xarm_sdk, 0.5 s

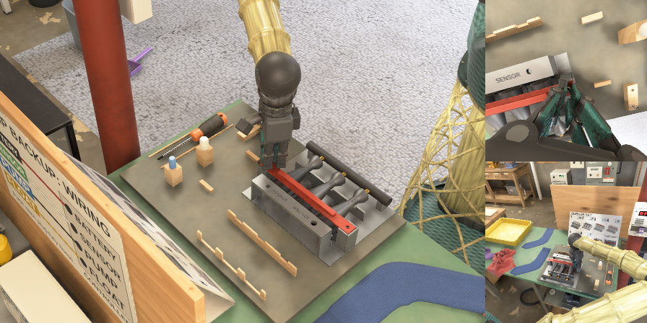R 610 -403 97, -2 -1 -100, -73 -68 1, 9. Camera 1481 71 1108, -59 -37 -72, -54 84 1
arm.set_servo_cartesian([610.3, -402.7, 97.4, 179.2, 0.4, -47.3])
arm.set_gripper_position(71)

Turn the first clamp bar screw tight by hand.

arm.set_servo_cartesian([612.3, -402.3, 96.5, 179.3, 0.4, -55.0])
arm.set_gripper_position(3)
